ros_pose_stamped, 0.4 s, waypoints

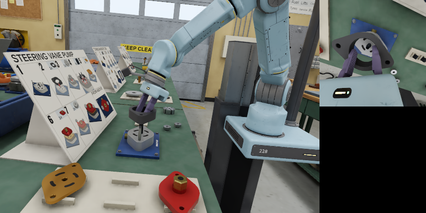R 268 -519 113, 21 -36 -91, -87 -49 0, 38. Camera 906 -478 312, -96 3 -28, 0 100 9
pose: {position: {x: 0.2683, y: -0.5186, z: 0.1132}, orientation: {x: 0.844, y: -0.492, z: 0.187, w: 0.106}}
gripper: {position: 0.0384}

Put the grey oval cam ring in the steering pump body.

pose: {position: {x: 0.2675, y: -0.5181, z: 0.0953}, orientation: {x: 0.842, y: -0.494, z: 0.189, w: 0.103}}
gripper: {position: 0.0720}
